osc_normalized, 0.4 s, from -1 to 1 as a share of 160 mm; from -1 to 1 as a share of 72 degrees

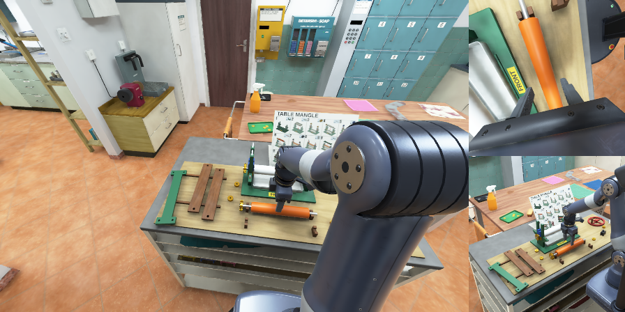R 438 54 87, 0 0 -100, -100 -1 0, 56. Base. Camera 24 165 662, 75 10 -66, 14 -99 0

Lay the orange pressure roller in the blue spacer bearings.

[0.000, 0.001, -0.251, 0.000, 0.000, 0.000, -0.02, 0.000, 0.000, 0.000]
